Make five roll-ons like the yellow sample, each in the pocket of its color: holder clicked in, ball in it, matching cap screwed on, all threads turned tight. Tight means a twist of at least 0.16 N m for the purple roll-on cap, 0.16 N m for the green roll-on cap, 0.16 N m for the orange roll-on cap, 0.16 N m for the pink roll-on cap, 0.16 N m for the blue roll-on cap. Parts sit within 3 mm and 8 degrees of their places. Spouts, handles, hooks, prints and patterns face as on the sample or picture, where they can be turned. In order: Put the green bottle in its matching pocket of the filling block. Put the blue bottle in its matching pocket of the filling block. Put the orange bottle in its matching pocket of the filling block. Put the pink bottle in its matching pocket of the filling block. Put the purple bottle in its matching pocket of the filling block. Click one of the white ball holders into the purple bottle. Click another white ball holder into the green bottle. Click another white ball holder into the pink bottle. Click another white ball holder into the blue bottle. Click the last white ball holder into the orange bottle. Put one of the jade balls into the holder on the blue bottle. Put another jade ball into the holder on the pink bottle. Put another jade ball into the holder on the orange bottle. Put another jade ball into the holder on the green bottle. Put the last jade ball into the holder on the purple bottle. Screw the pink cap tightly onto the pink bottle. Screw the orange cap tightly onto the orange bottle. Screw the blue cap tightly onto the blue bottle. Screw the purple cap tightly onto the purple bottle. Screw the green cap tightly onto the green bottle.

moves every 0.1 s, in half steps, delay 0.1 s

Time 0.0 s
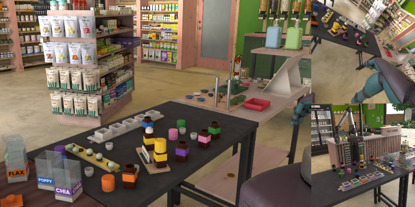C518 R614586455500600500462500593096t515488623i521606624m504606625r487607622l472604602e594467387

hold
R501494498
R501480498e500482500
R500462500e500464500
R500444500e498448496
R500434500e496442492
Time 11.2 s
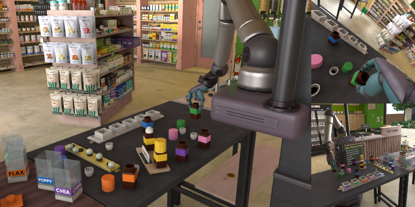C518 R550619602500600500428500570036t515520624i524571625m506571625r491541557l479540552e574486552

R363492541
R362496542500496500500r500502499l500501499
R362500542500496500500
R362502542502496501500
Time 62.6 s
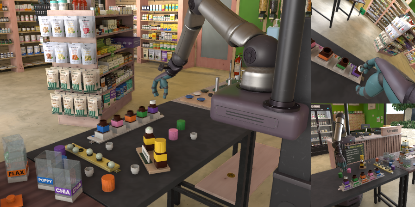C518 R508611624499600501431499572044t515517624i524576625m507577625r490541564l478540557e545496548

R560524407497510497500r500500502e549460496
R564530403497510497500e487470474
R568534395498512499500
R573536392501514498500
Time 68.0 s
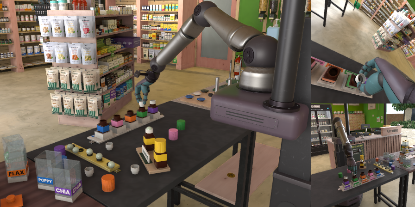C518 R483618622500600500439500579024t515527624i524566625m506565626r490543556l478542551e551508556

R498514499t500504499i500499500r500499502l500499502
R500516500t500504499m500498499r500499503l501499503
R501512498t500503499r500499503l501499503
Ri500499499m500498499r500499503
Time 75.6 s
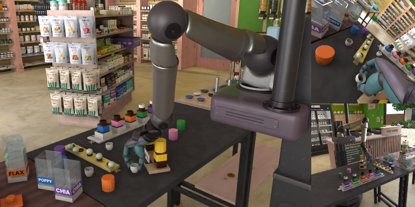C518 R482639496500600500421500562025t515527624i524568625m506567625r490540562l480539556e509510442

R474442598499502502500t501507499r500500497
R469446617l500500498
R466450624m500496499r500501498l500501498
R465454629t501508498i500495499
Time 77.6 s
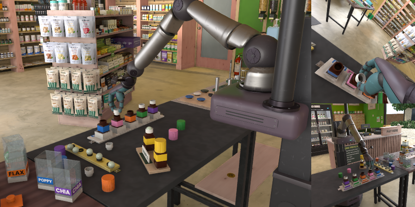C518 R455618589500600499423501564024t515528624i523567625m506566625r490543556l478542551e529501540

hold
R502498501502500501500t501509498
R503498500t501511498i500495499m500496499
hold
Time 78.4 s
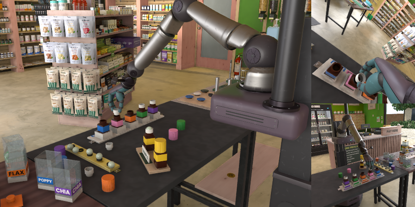C518 R454618589500600500423500564025t515527624i524567625m506567625r490543556l478542551e529502540

R501516498
R501512498t501511497
hold
Rt501509498
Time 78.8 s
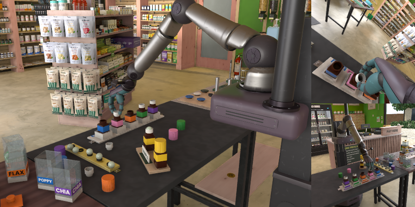C518 R454621589500600500423500564025t515527624i524568625m507567625r490543556l478542551e528504540

Rt501507498m499496498
Ri499495499
Ri499496499l500500501
R503502500t501512497i499494498m500495498r500500501
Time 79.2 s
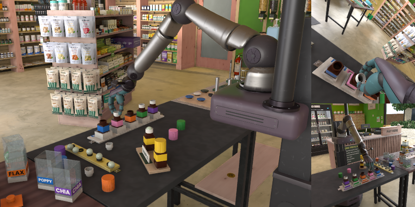C518 R454621589500600500423500564025t516527624i524567625m506566625r490543556l478542551e528504540

R503516500t502524492i499488496m500490496r500499502l501500502
R503532500t504537484i498481494m500483493
R501542498t505541481i497479493m500482492r499500500l501500500
R503550497r500501499l500500499
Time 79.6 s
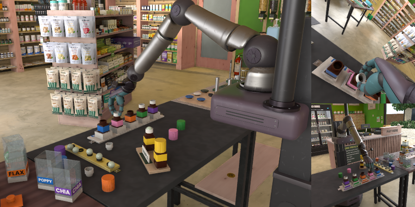C518 R454623589499600500423499564023t515527624i524565625m506565624r490542558l479541552e527506540

R503550497i497481493
Rt504539482i498483494m499485494r500501499
Rt503534487i498488496m499489497r500501498l500501499
Rt503530489i498490497m499491498
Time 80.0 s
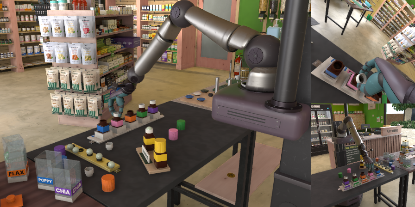C518 R454624590498600501423498564023t515525624i524563624m507563622r490543556l478541551e526508540

Rt504532489i498490497m499491498r500500499
Rt504533488i499489497m499490498
R508536496t503527492i499492498m500493499
R508512496t501510498i500497499m500498500
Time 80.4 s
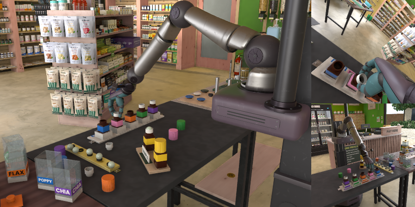C518 R453624590498600501423498564023t514524624i523562624m506562621r490543555l478542550e526508540

R508490496t500499500i500502500m500501501
R508484496t500497500i500503500m500503501
R507476495t500495500i499505500m500505501
R504450488t501492500i500512501m501513503r500500503l500500503
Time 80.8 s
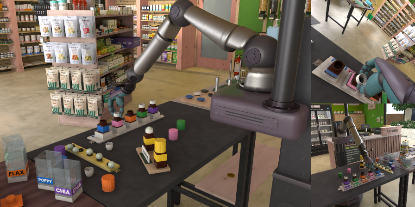C518 R454623589500600500423500564028t514521624i523565624m506564622r490543555l478542550e527507540

R502428473t501494500i500510501m500512503r500499504l500498503
R494428438500498500500t501498500m500507502r500498507l501498504
R489448403500496500500m500502501r500499504l501497506
R482476374r500497504
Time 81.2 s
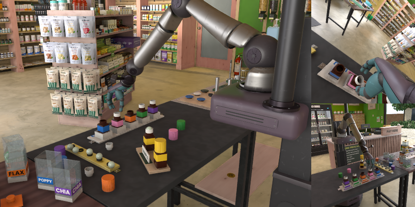C518 R454614584500600500423500564045t514516624i523576625m506576625r490542561l478540554e528498536

R482496361498496499500r500498503
R481508355t500501500r500499503l500500502
R483514357501496498500r500500502
R483518357500496500500
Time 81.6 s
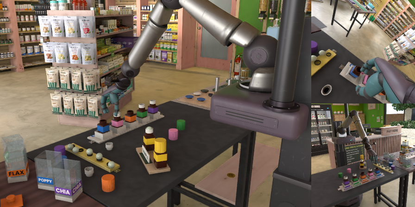C518 R450613562500600500422500562044t515517624i523576625m506576625r490540565l478539559e518491517

R483522357500496500500r500500501
R484528358500496500500
R484532358
R484534358500496500500
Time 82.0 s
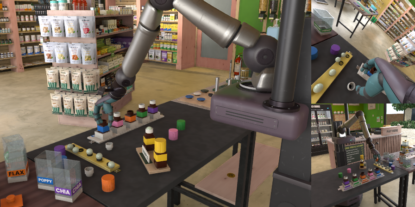C518 R447617539500600500420500560044t515517624i523576625m506576625r490540566l478539559e509492494

R482538358500496500500
R483540360500496500500
R485544361500496500500
R483546362
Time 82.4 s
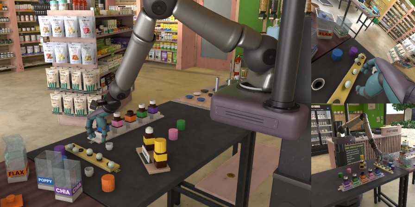C518 R444623516500600500419500559044t515517624i523576625m506576625r490540566l478539559e505497471

R485550366500496500500
R487550386500496500500
R490548411502496501500
R495534447
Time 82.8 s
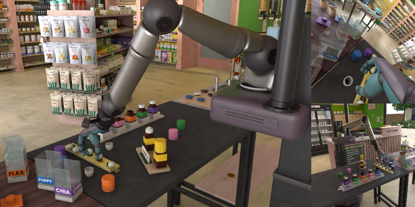C518 R442631495500600500418500557044t515517624i523576625m506576625r490540566l478539559e506506452

R499518473500498500500
R500506490
hold
hold
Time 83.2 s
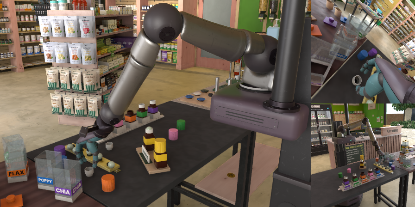C518 R441635490500600500417500556044t515517624i523576625m506576625r490540566l478539559e507511446

R503498500
R503500500t500506500i500495500m500494500
R504516501t500502500i501500500m500499500
R506532499t501506500i500498500m500498500r500501499l501500499
R506536499t500504500i500496500m500495500r500501500l501500500
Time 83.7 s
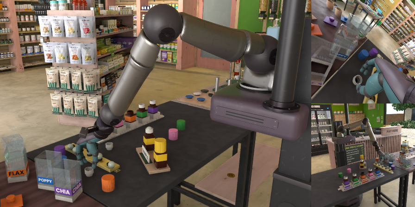C518 R441636490500600500417500556038t515520624i524574625m506573625r490540566l478539559e506512446

R503528500i500496500m500495500
R503516500t500504500i500496500m500495500r500500501
Rt500504500i500496500m500496500
Ri500496500
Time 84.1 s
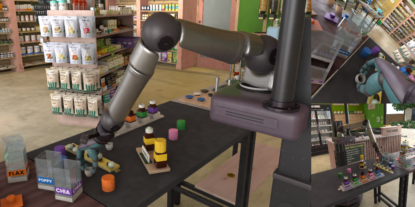C518 R441641490500600500417500556029t515525624i524570625m506568625r490540566l479539559e506517445

Ri500499500m500499500
Rt500506499i500499500m500498499r500500498l500500498
Rt501511497i499497499m500496498r500500497
R503494503l501500497
R502476517t501511497i499494498m500493498r500500497
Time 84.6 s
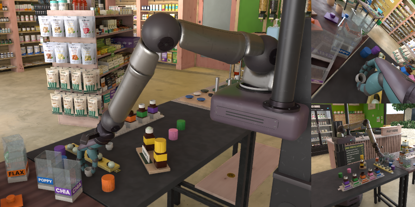C518 R441641490500600500417500556025t515527624i524568625m506567625r490540564l479539558e505517445

R502452535i500494499r500500497l501500497
R501432562t500509498
R502424587r500500497l500500498
R502428605l500500498
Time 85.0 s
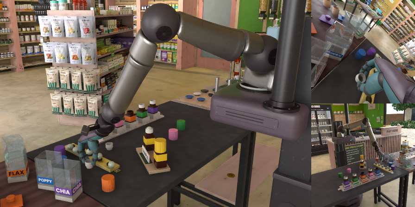C518 R441634496500600500417500556024t516528624i524567625m507566625r491540561l480539555e505511449

R503436616t500510498r500500497l500500498e497440608
R502448623e499452618
R503458629e501462628
R503464632i499496499m499495499r499501499l500501499e507470637
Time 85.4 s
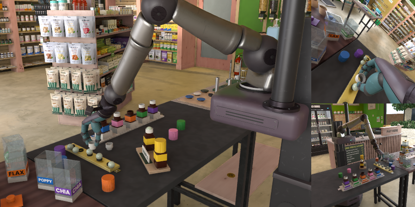C518 R441625512501600500417500556024t515528624i524567625m507566625r491540558l479539553e504501466

R504468635t500509498i499497499m499496499e513476642
R504470635t500508498e523480645
R504472635t500507498r500501499l500501499e532486650
R504474635r500502499
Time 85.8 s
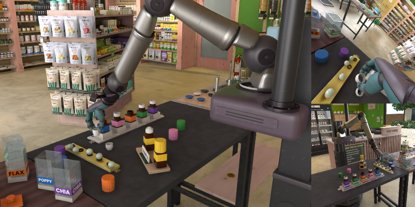C518 R441620536501600500417501556024t515528624i523567625m506566625r490541557l479540552e506496489

R501476635l500501499
R502482636t501510498i500496499m500495498e558518653
R502488633e561530643
R503498616500500503500t500511497i500495499m500494498e553540621
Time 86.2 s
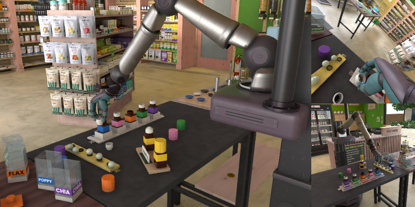C518 R440617558501600500417501556024t515527624i524567625m506566625r490542556l478541551e513496514

R505506592e542542594
R504508558
hold
hold
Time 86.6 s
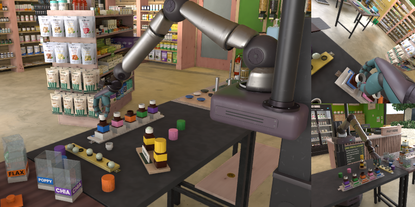C518 R441617571500600500417500556024t515528624i524567625m506566625r490542556l478541551e520502531

hold
R502500501
hold
hold
R503504500
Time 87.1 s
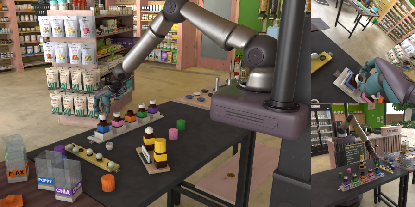C518 R440618572500600500417500556024t515527624i524567625m506566625r490542556l478541551e521503532

R503508500
R503514500
R502516501
R503512500
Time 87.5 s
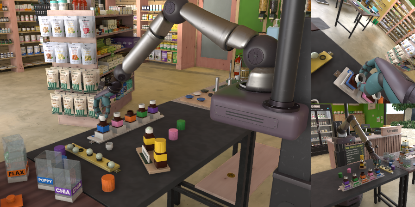C518 R440619573500600500417500556024t515527624i524567625m506566625r490542556l478541551e520504532

hold
hold
R503500500
hold
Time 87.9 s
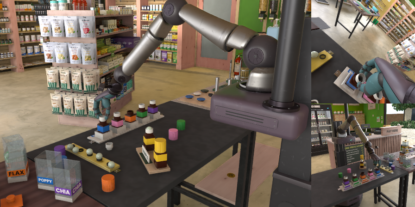C518 R440621573500600500417500556024t515527624i524567625m506566625r490542556l478541551e520505532

hold
R503514500t502515496i498493498m500492497
R503530500t503527491i498487496m500486494r500500501l500500501
R503542500t505538483i497481493m499481491
R503548500t504539483r500501500
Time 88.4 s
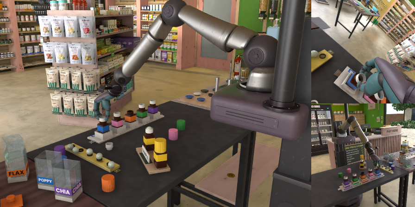C518 R440623573499600500417499556023t515527624i524566625m506565624r490542557l478541551e519506532

R504546498t505540481i498482494
Rt505541481l500500499
R507540498i498485495m501485495r500500499
Rt505540482m501486496
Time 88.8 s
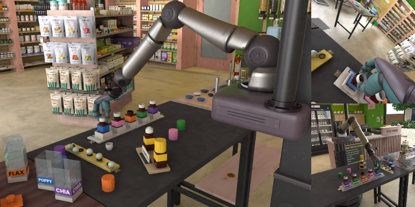C518 R440624573498600501417498556022t515525624i524563624m505562621r490543556l478541551e518508531

Rt505539484i497487496m501487497
Rt504538485i498488496
R508534496t503529490i498491497m500491498
R508514496t500510498i500497499m500497499
R508492496t500499500i500501500m500501500
R508486496t500497500i500503500m500503500
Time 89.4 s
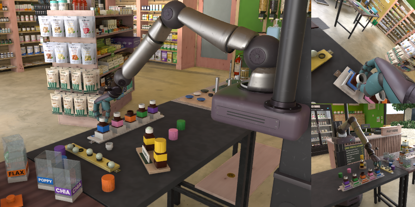C518 R440624573499600501417498556024t515524624i524564624m506563621r490543556l478541551e518508531

R507478495t500495500i500505501m500505501
R507452488t500491499i500512501m500513502r500498504l501499504
R512424473t500493500i500512501m500513503r500499504l501499503
R521422442500502500500t500497500i500506501m501507503r500498507l501498506
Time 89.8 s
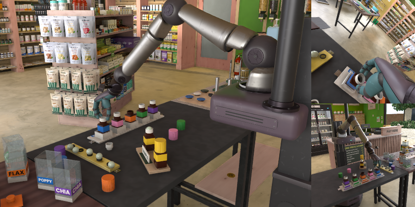C518 R441620572500600500417500556040t515517624i524572625m506572623r490542558l478541553e519505531

R534442411t500501501l500499503
R540496398t500502500r500500503l500500503
R538550400498502499500r500500502l500500502
R537592411r500500502
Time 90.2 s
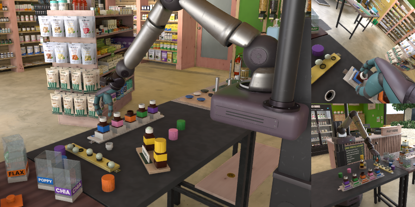C518 R445613559500600500418500557044t515517624i524576626m507576625r490541563l478540557e518492519

R533610421500502500500l500500502
R528600435m500501500r500500502l501500501
R522582448502502501500i500501500l501500501
R515552469
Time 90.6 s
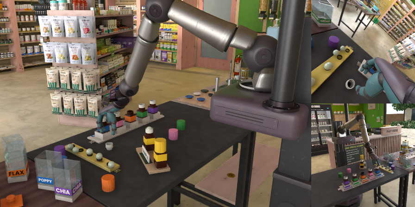C518 R450629546500600500418500557044t515517624i524576626m507576625r490541566l479539559e506501500

R510528485
hold
hold
hold
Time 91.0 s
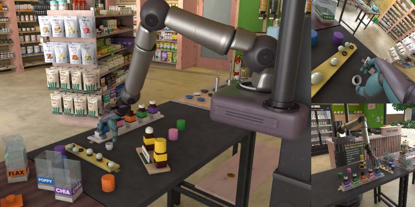C518 R451635543500600500419500558044t515517624i524576626m507577625r490541566l479539559e502507493

hold
R504518498t500511500i500489500m500489500e490524490
R504534498t500504500i499497500m500498500r500500499
R504540498t500503500i500496500m500496500r500499500
R501530498t500503500i500496500m500495500
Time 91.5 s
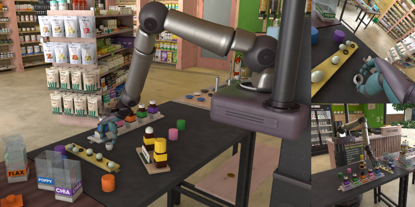C518 R451638543500600500418500558033t515523624i524571626m507571625r490541566l479539559e501509492

R503518500t500503500i500494500m500495500
Rt500504500m500495500
Rt500501500m500499500
Rt500505499i500497499m500497499r500501499l500500499
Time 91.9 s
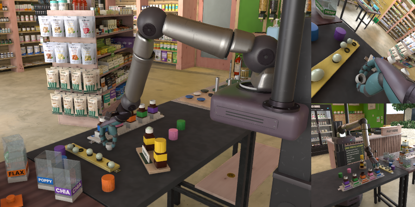C518 R451641543500600500419500558027t515524624i524567626m507567626r490540566l479539559e500513492

Rt501510498i499495499m499496498r500500497l500500497
Rt501511497i499495498m499495498
R503494503t501512497i499494498m500494498r500500497
R508472519500502500500r500500497l501501498
R512446539t500510498r500500497l501501498
